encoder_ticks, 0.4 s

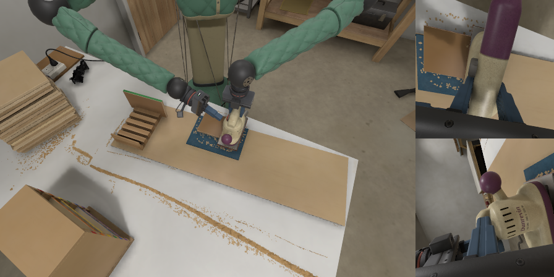R joints 95 39 -124 110 -47 -26 47, 818 -13 974, 61 76 -22, -14 -17 -97, 0. L joints 92 32 -102 98 -92 79 -139, 792 61 960, 1 0 -100, 44 90 1, 34. Torso joints 716. Base. Camera 1306 -76 1669, -49 1 -87, 8 100 -3
3131,2497,633,3297,1514,1755,2581,0,3089,2409,891,3167,1007,2944,466,34,716,0,0,2048

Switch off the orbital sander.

3132,2499,633,3299,1514,1755,2581,0,3084,2409,890,3165,1011,2942,460,24,716,0,0,2048
